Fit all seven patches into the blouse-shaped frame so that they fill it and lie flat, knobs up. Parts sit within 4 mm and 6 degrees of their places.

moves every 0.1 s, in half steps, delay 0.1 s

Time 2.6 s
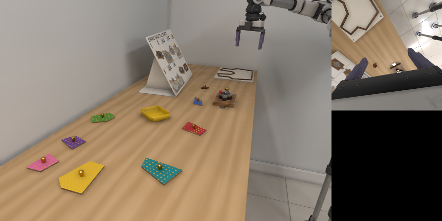C523 R607550587500600502575501434110e696507595

hold
B501502500
B503506501
B507512501
B511519502
B515525502
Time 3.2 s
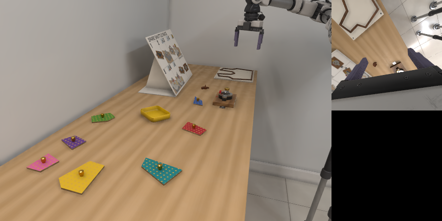C523 R604550585500600502576501435110e694507593

B517530503
B520535504
B522539504
B524541504
B524543504
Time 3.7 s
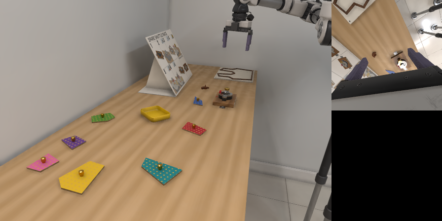C523 R583550572500600502576501436110e672507581

B525544505
B525544505
B524542505
B523540504
B521537504
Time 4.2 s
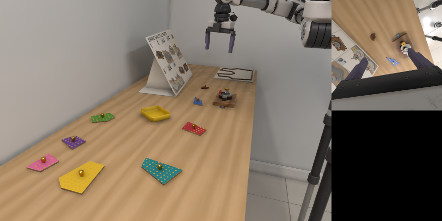C523 R562550557500600502577501437110e653507569

B519534503
B517529503
B514523502
B510517502
B506512501
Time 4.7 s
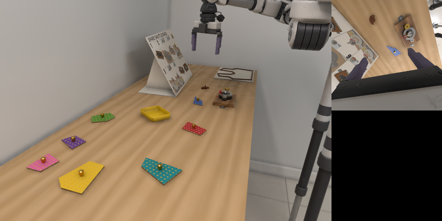C523 R546550546500600502578501438110e636507558

hold
hold
hold
hold
hold
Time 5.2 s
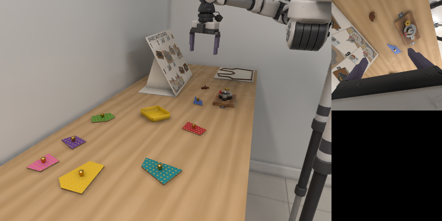C523 R545550545500600502578501438110e633507556

R493502474501498497460
R485506447503496496460
R476510413504492495460e446482504
R470512389506490494500e425478504
R467514377506488494460e407474500
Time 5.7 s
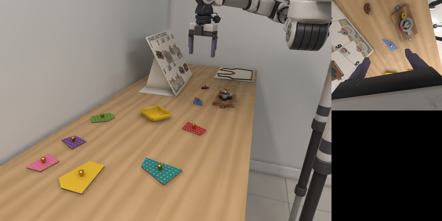C523 R541552532502600504580500441089e627505557

R466516375506488494460
R467516377506488494463
R467516377507488496500e377480478
R467516377507490496500e373474467
R466516378507490496500e366480454
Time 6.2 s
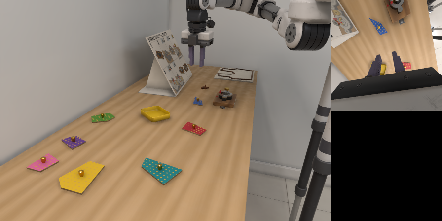C523 R532556500506599511586500449030e599499555

R466518378507488496500e364488442
R466520378507488496500e366492429
R467520377507488496500e371494417
R466520378507490496500e379498406
R466522378507490496500e388504397
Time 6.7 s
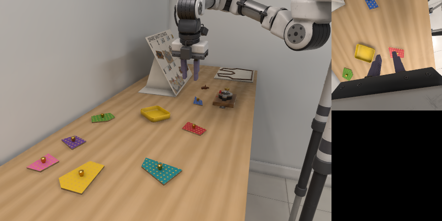C523 R523561468508598519591500458030e564495538

R466524378507488496500e397510390
R466526378507488496500e408514384
R468528378506488499500e420516377
R467528379506488499500e431522373
R467530379508490498500e442528372
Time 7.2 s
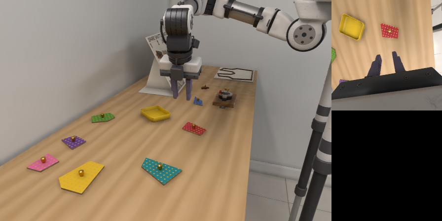C523 R513568433509596527595500468030e535499502

R467532379508490498500e453530366
R467534379508488498500e465530364
R468536381508488498500e477534360
R467538384507490501500e488536361
R469536396507490501500e499536373
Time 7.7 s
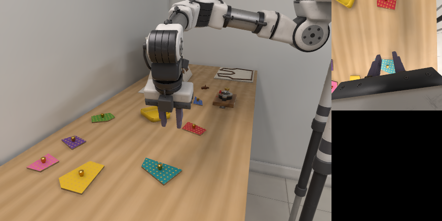C523 R506575404509593534597499476030e527506473

R474530414504490500500e506530390
R480524438504494500500
R486516457503496501500
R491510480
hold
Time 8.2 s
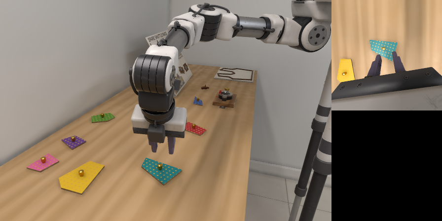C523 R501581386507592539598500482030e528513447

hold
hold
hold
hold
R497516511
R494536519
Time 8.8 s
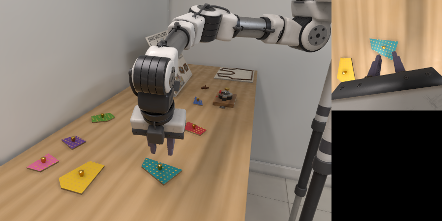C523 R500581386507592539598500482030e528513446

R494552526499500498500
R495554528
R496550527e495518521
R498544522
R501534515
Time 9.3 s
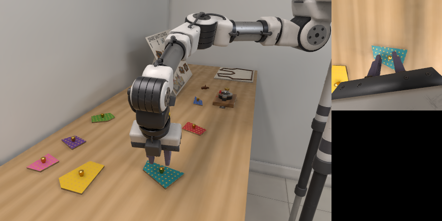C523 R498595393507592538598500482030e527520452

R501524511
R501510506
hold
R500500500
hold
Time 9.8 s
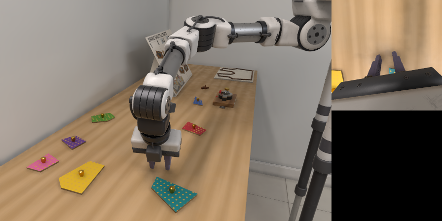C523 R499598395507592538598500482030e527521453

R500498500
R500484500
R499468498
R498446492
R497436486e503464494
R494450472e507472476
